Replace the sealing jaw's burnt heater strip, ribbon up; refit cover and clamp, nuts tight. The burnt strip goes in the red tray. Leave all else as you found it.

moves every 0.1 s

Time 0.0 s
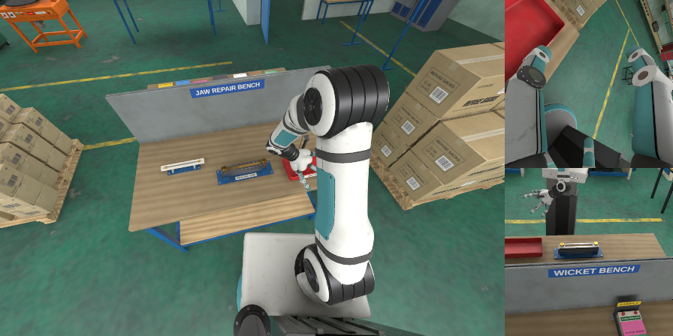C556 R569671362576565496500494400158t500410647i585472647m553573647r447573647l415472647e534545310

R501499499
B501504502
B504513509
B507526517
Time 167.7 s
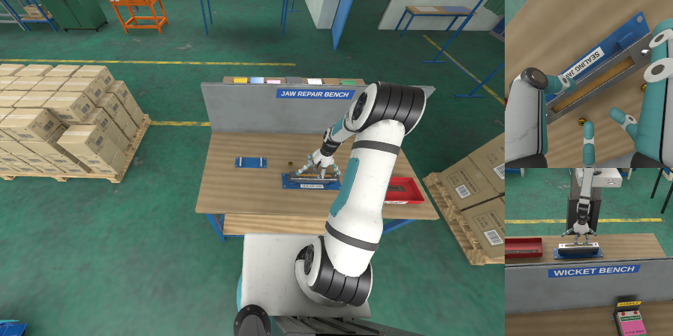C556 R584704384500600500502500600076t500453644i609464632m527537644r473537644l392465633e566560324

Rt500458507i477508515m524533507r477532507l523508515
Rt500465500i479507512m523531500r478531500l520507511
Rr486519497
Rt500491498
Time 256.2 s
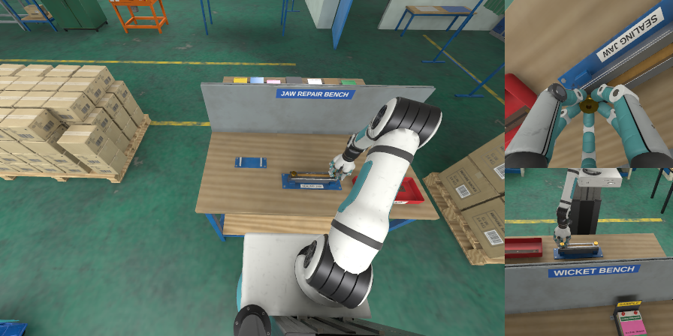C556 R613711383500600500511500599023t500481646i518494646m512516646r489515646l482494646e582570325

R499498500500554500500
R499498499500554500500
R500498499500553500500
R500498499500553500500
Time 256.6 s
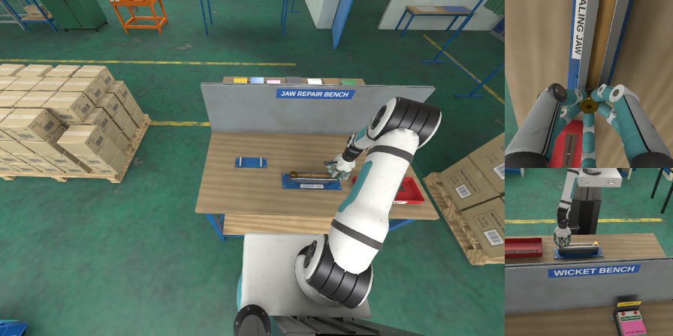C556 R613711383500600500578500562023t500481646i518494646m512516646r489515646l482494646e582570325

R500498499500554500500
R500498499501554500500
R500498499501553500500
R500498499500553500500
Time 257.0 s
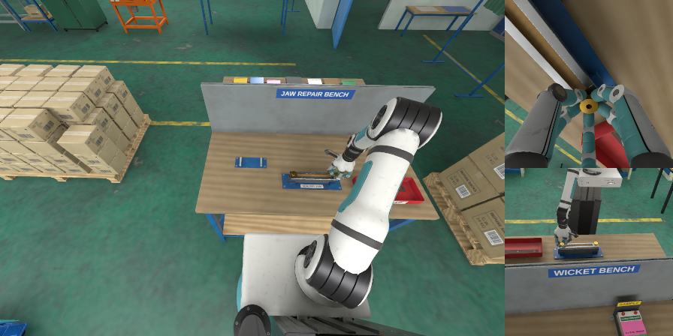C556 R613711383500600500599500489023t500481646i518494646m512516646r489515646l482494646e582570325

R500498499500554500500
R500498499500554500500i480506488m486483487r513484488l519508488
R500498499500554500500
R500498499500553500500
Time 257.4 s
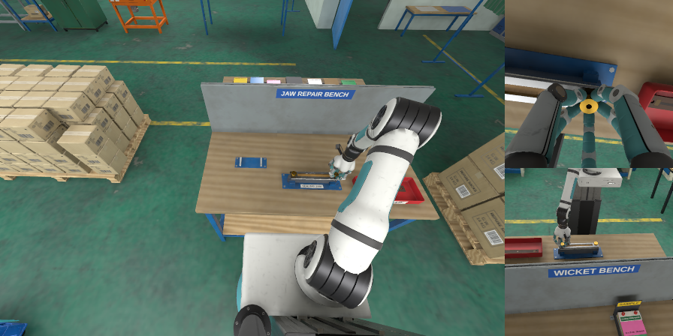C556 R613712383500600500562500422023t500481646i518494646m512516646r489516646l482494646e582570325

R500498499500553500500
R500498499500554500500
R500498499500552500500
R500498499500536500500
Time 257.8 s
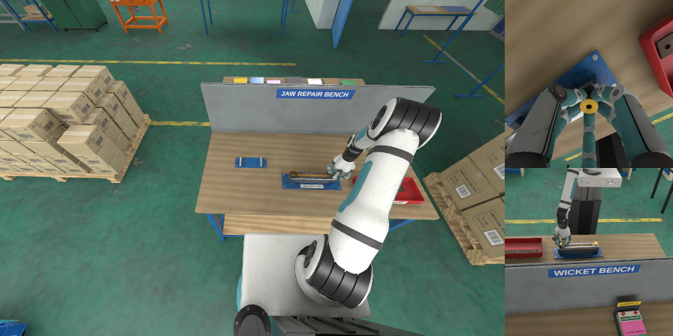C556 R613712383500600500490500401023t500481646i518494646m512516646r489516646l482494646e582570325

R499498499500515500500
Rt500511495i485504492m488487491r509487492l514507492
Rt500509495i487504493m489488492r508489493l512506493
hold
Rm489488491
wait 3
Rt500506497i492503496m493493495r505493496l508504496
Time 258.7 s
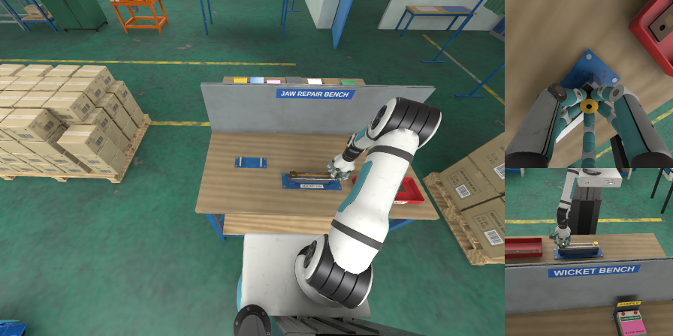C556 R613712383500600500477500403024t500481646i519494646m512516646r489516646l481494646e582570325

R499498499500499500500t500501499i498500499m499499499r501499499l501501499
R499499499500497500500t500499500i501500500m500501500r500501500l499500500
R499499499500492500500
R499499499501475500500t500499500m500500499r500501500l499500500
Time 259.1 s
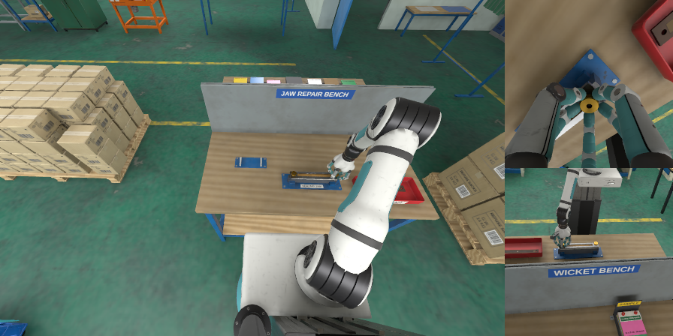C556 R613711383500600500487500401027t500479646i521494647m513518647r488517646l480493646e582570325

R499499499501457500500t500499500i500499500m501500500r499501500
R500499499500448500500t500497500i502498500m502502500r498503500l497499500
R499499499500446500500i502498499r498503499
R499499499500445500500
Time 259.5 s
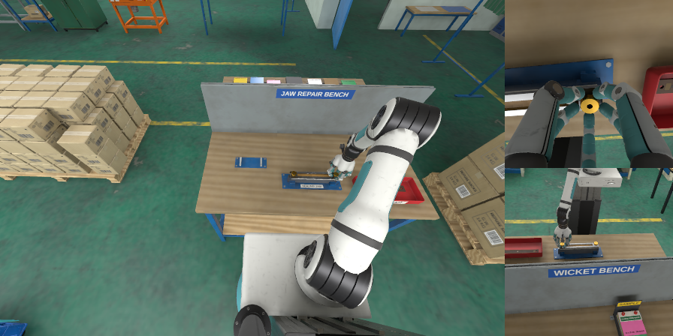C556 R612711383500600500558500418032t500476646i523492646m515520647r486520646l477493646e582570325

R500499499500445500500t500499500i502499500r499501500
R500499499500446500500t500498500m500501500r499501501l499500500
R500499499501446500500l499500500
R500499499501445500500l499500500
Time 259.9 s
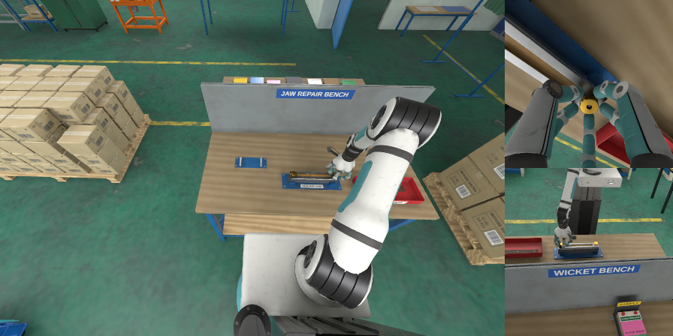C556 R612711383500600500599500485035t500474646i524492646m515521647r485521646l476492646e582570325

R500499499500445500500
R500499499500446500500
R500499499500446500500
R500499499500446500500
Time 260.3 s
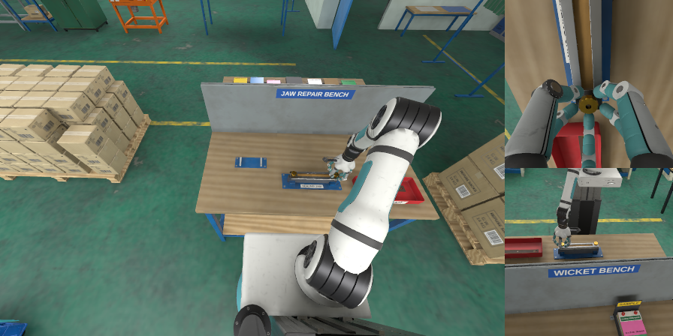C556 R613711383500600500580500560036t500474646i524492646m515521647r485521647l476492646e582570325

R499499499500446500500
R499499499500446500500i501500500
R500499499500445500500
R500499499500445500500
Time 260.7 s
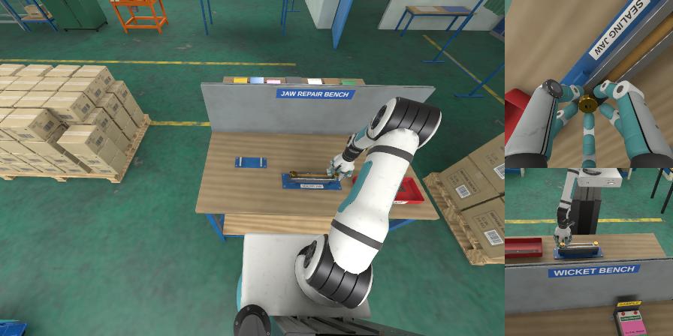C556 R613711383500600500512500599036t500474646i525492646m515521647r485521647l476492646e582570325

R500499499500446500500
R500499499500446500500
R500499499500446500500
R499499499500446500500
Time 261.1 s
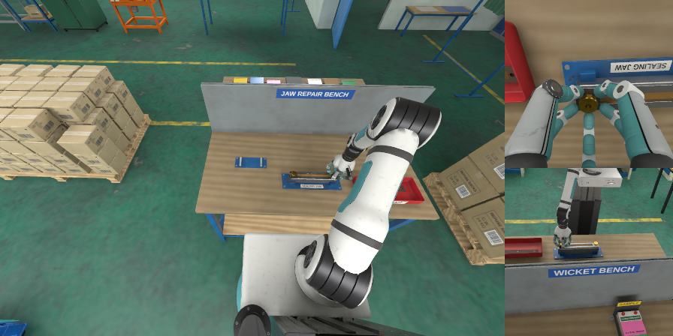C556 R613711383500600500438500578036t500474646i525492646m515521647r485521647l476492646e582570325

R499499499501445500500
R500499499501445500500
R500499499500446500500
R500499499500446500500
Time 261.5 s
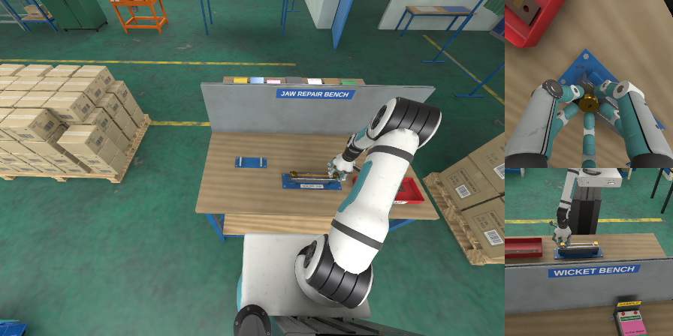C556 R612711383500600500401500510036t500474646i525492646m515521647r485521647l476492646e582570325

R500499499500446500500
R500499499501446500500
R499499499501445500500
R500499499500455500500
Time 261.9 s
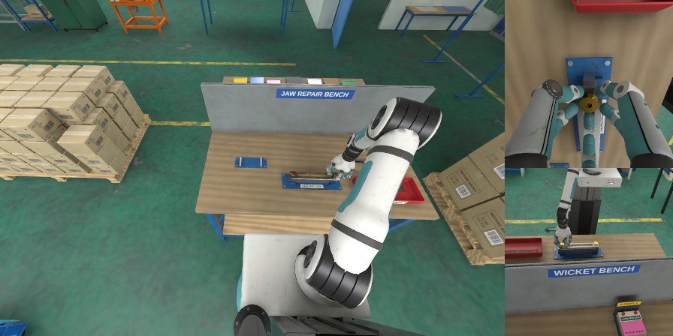C556 R612711383500600500423500437036t500474646i525492646m515521647r485521647l476492646e582570325

R500499499500476499500
hold
hold
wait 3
R500500499
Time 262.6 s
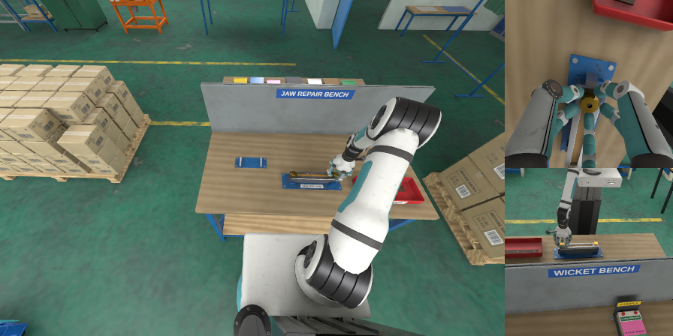C556 R613711383500600500431500428036t500474646i525492646m515521647r485521647l476492646e582570325

hold
hold
hold
R500499499500501500500t500502500i497501500m498497500r502497500l502501500
R500499499500502500500t500504500i496502500m497496500r503496500l504501500
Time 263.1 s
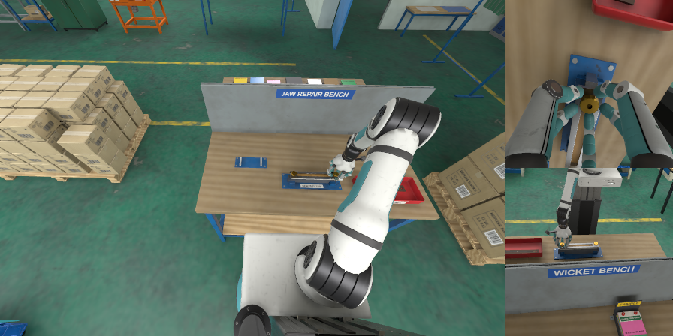C556 R613712383500600500431500428035t500474646i525492647m515520647r485521647l476492646e582570325

R500499499500502500500i495502500m497496500r503496500
R499499499500503500500t500504500i495502500m497496500r503496500l504501500
R499499499500508500500t500504501i495501500m500499500r503496500l504501500
R500499499500516500500t500504500i500500499r501499499l504501500
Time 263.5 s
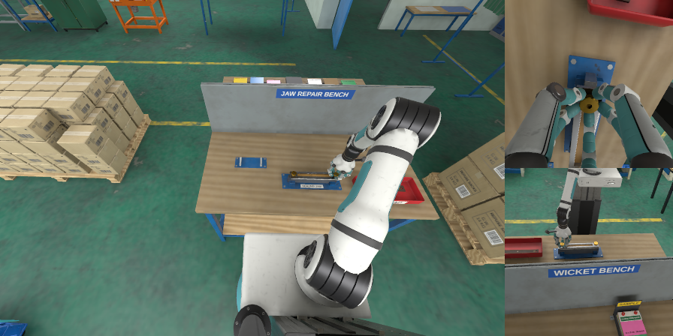C556 R613712383500600500426500433026t500479647i521493648m513517647r488517647l480493647e582570325

R500499499500531500500t500502499i494502497m496495497r503495497l504501498
R500500499500545500500t500507495i486505492m490488492r507489492l512503493
R499500498500552500500t500511493i481507490m487484489r510484490l517505490
R500499499500553500500t500512493i480507489m486484489r511484490l519505489
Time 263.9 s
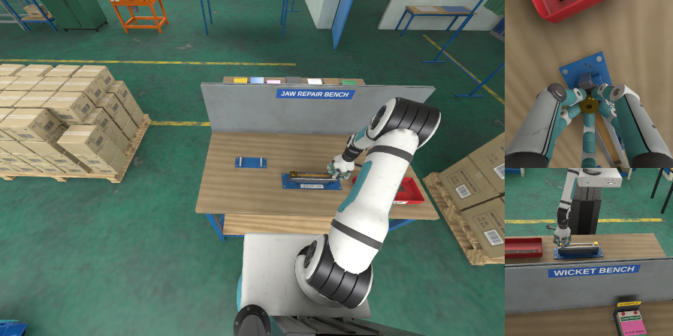C556 R613712383500600500401500485023t500480646i519493646m512515646r489515646l481494646e582570325

R500498499500553500500t500513493i479508488m486483488r512483489l520505488
R500498499500554500500t500514492i479507487m485483487r513483488l522506487
R500498499500554500500
R500498499500554500500l522505487
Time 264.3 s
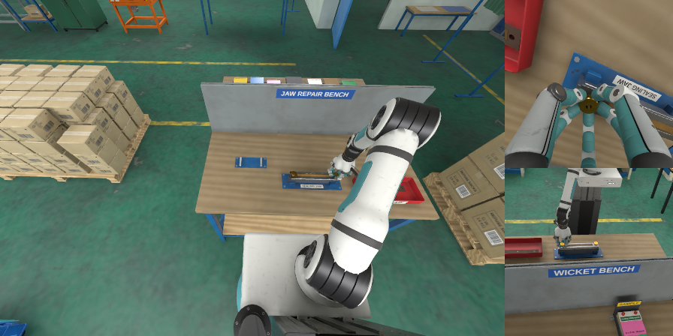C556 R613712383500600500419500559022t500480646i519494646m512515646r488515646l481494646e582570325

R499498499500554500500
R499498499500553500500
R499498499500553500500
R499498499500554500500
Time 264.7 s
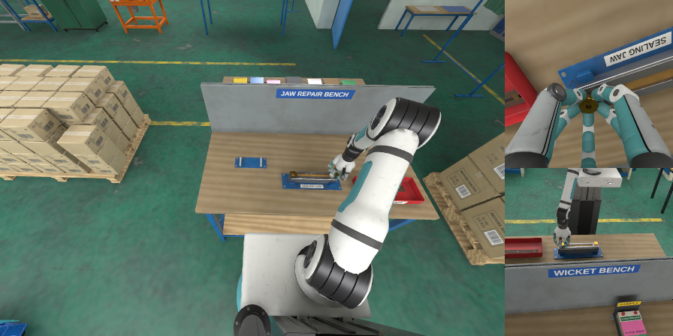C556 R613712383500600500484500599022t500480646i519494646m511515646r488515646l481494646e582571325

R499498499500554500500r514484487
R499498499500554500500
R499498499500554500500
R499498499500553500500
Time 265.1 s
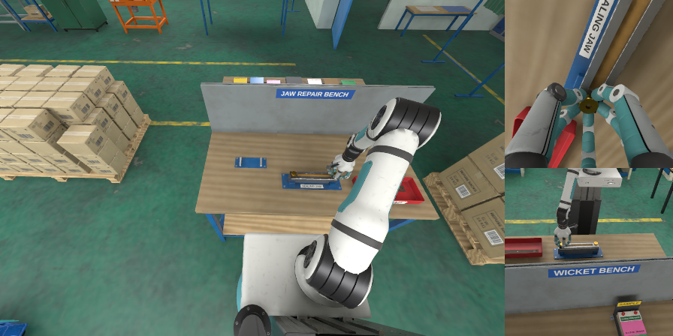C556 R613712383500600500559500580022t500480646i519494646m511515646r489515646l481494646e582571325

R499498499500553500500
R499498499500554500500
R499498499500554500500m485484487r514484488l523504486
R499498499500547500500
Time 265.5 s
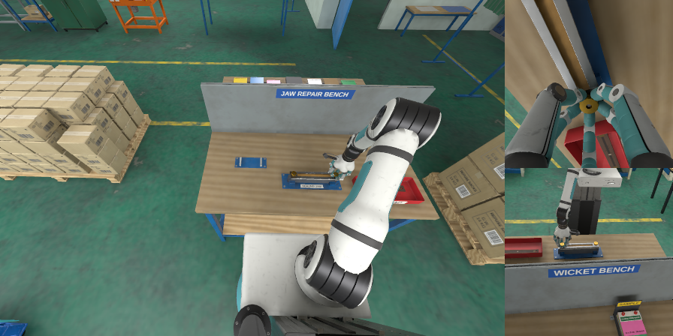C556 R613712383500600500599500515022t500480646i518492646m514514646r491516646l481495646e582571325

R499498500500528500500m482485487r511483488l523502486
Ri480510487m480487487r509481488l522500487
Ri481512488m478488487r507480488
hold
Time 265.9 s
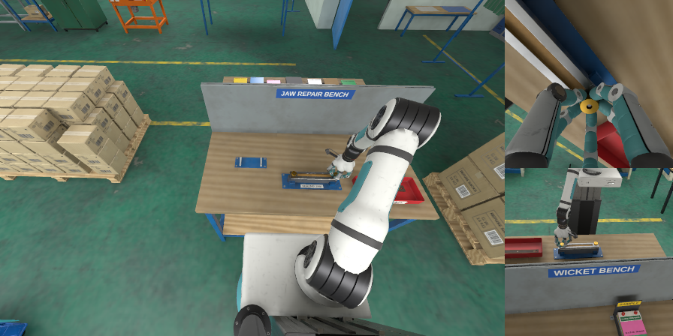C556 R613712383500600500600500491023t500481645i518491646m515513646r492517646l482495645e582571325

R499498500501505500500t500517490i478513484m475485483r509477485l524502484
R499498500500517500500t500518489i476514483m475483482r510475484l526503483
R499498500500528500500r510475483
R500498500500533500500m474484482
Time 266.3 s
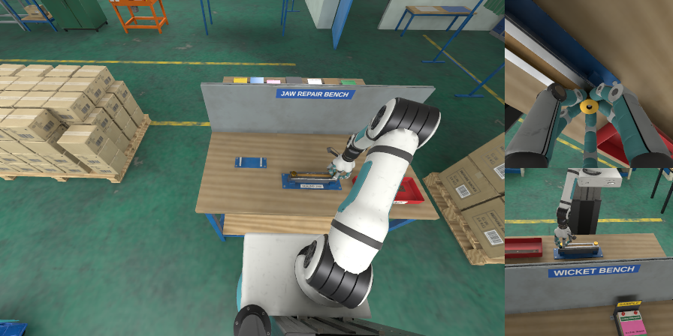C556 R613712383500600500596500470022t500481645i517492646m515513646r492517646l483494645e582571325

R500498500500534500500r510474483
R500498499500535500500i477515484r509474483
R500498499500532500500i480516484m472485481r508472482
R499498498500524500500i482518485r506471482l528500482
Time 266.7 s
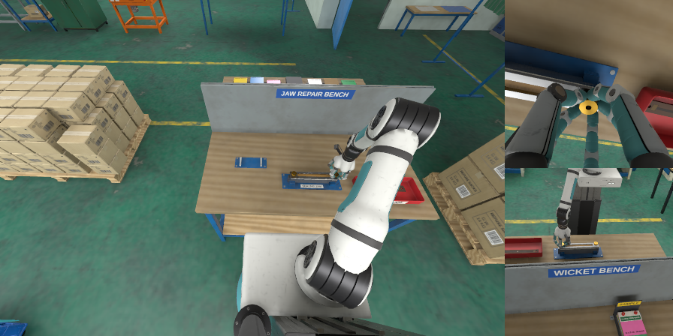C556 R613712383500600500572500430022t500482645i514489645m513513646r495519646l481497645e582571325

R499498498501516500500i483521485r504469482l529497482
R499498498501513500500i484523485m476483482r501469483l530495482
R499498498500513500500i485524485r500468483l530494483
R499498499500513500500t501517490i485525485r499467482l530493482
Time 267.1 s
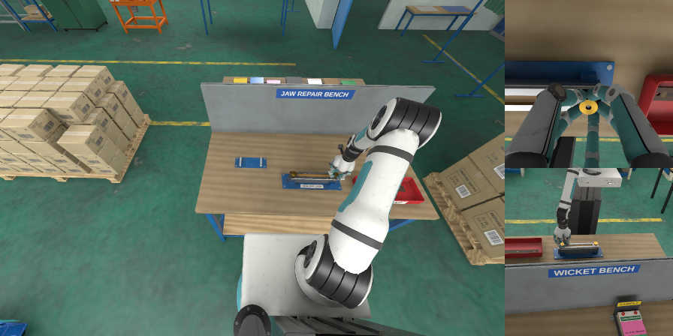C556 R613712383500600500557500418021t500482645i514489645m511514646r496519645l481498645e582570325

R499498499500512500500t501517490i485526485m476484482r498466482l530492482
R499498499500513500500
R499499499500499500500
Rt501517490l531491482
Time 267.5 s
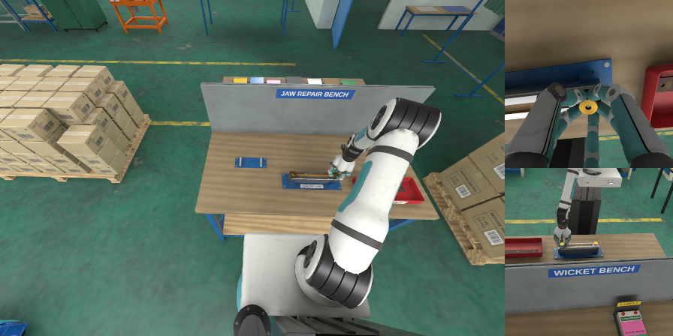C556 R613712383500600500549500413021t500482645i514490645m511515646r495519645l480497645e582571325

hold
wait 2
Rt500514492i486520488m484485487r500472486l527497485
Rt500505498i495508497m493495496r502491496l510499496
Rt500499500i500499500m500501500r499500500l500501500
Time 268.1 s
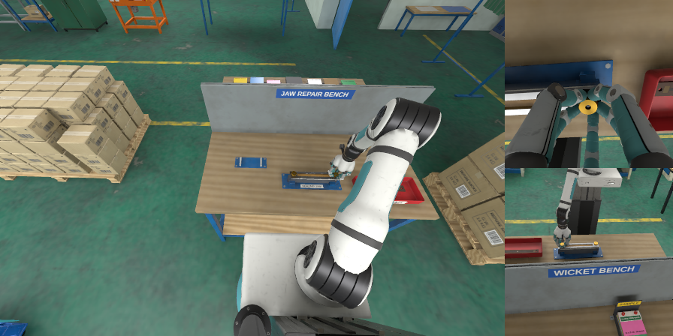C556 R613712383500600500552500414023t500481645i515490646m511515646r495520646l480495646e582571325

Rr499500500l499500500
Rt500499500i501501500r498499500
Ri501501499m499500499r498499499l500498499
Rt500498499i503501499m500502499r497501499l498498499
Rt500492500i509500500m504507499r492504500l494496500
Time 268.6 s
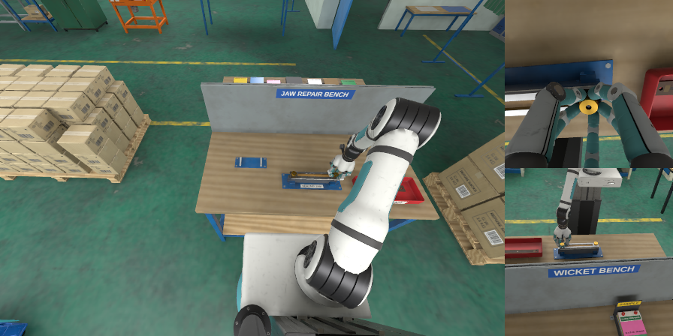C556 R613712383500600500551500414027t500479645i517489645m513517646r494522646l478495646e582571325

Rt500488500i515500500m507511499r488508500l490495500
Rt500491501i512500501m506509500r489505501l493497501
Rt500496501i507500501m504504501r493502501
Rt500499501m501501501
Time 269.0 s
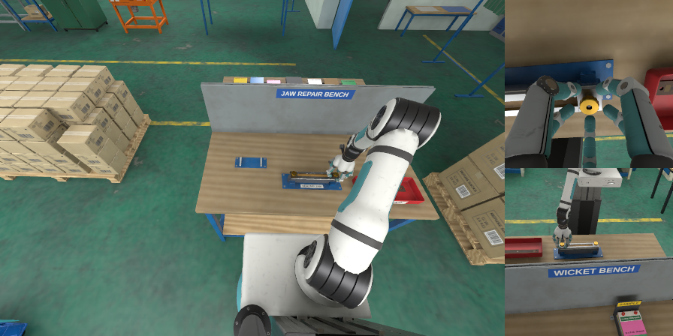C556 R613712383500600500551500414048t500468646i530489646m519526646r482527646l470491646e582571325

R500498499i500501501
R500493499
R500486499
R500476499
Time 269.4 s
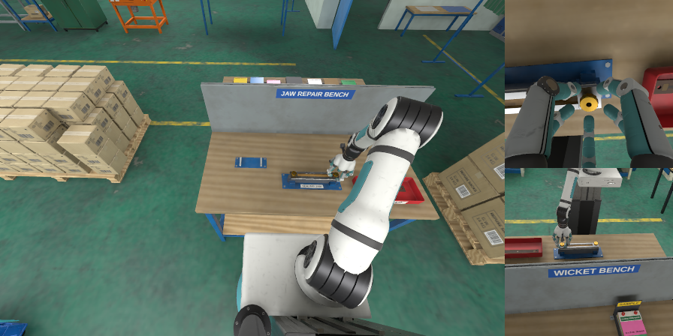C556 R613709383500600500551500414049t500468646i530490647m519526646r481526647l469490647e582569324

R500468498500498500500
R501464494501490499500
R503464489501480499500
R505471483502471498500
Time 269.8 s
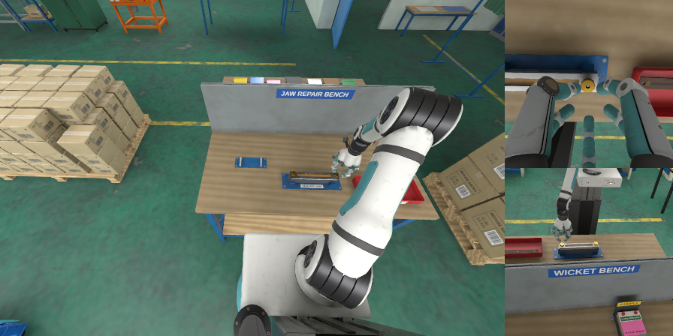C556 R614695381501600502563501422049t500468646i530490647m519526646r481526647l469491647e579559318

R506480480502465497500
R505488480501462496500
R505490480501461496500
R506491480501462496500
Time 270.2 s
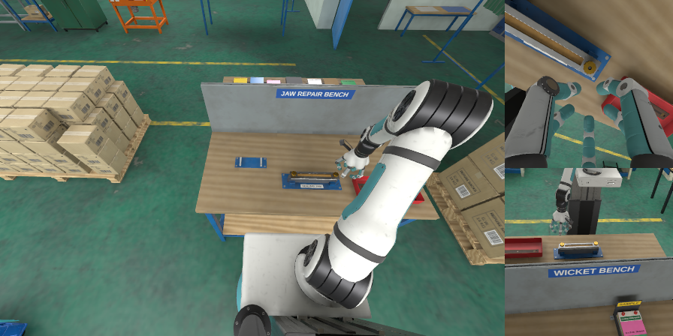C556 R616689373504600505594498466049t500468646i530490647m519526646r481526647l469491647e578552310

R506491479500462496500
R506492479500462495500
R506492480500462495500
R505492480499462494500
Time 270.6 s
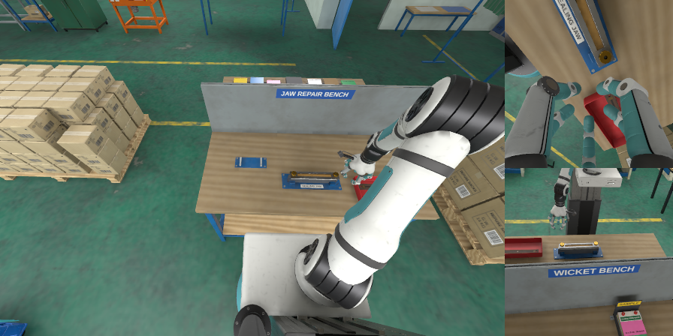C556 R619686365507599509597491521049t500468646i530490647m519526646r481526647l469491647e577546304

R505491480499463494500
R505492481499465494500
R505493482499468495500
R504494487499476496500
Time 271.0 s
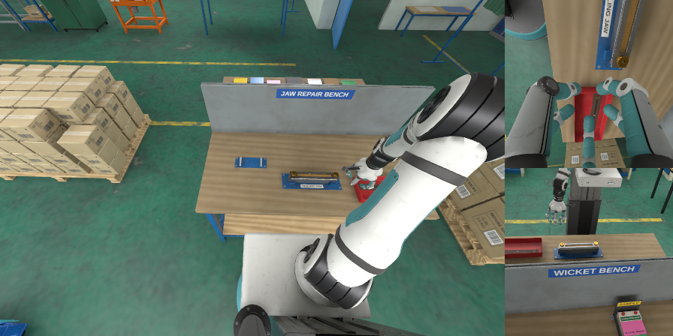C556 R621683357510599513573484566049t500468646i530490647m519526646r481526647l469491647e576542298

R502496491499484497500
R500498495500492498500
R500499498
hold
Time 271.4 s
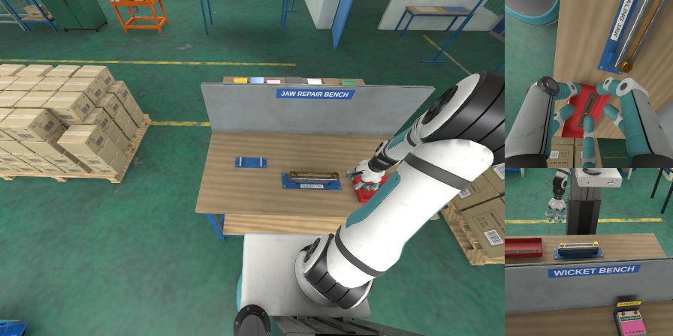C556 R622682355511598514562482576049t500468646i530490647m519526646r481526647l469491647e575541296

hold
hold
hold
hold
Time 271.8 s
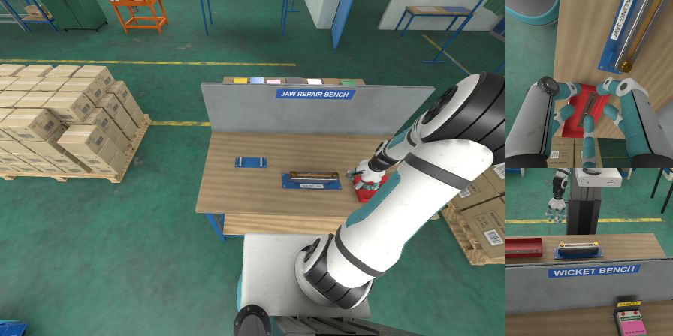C556 R622682355511598514562482576049t500468646i530490647m519526646r481526647l469491647e575541296

hold
hold
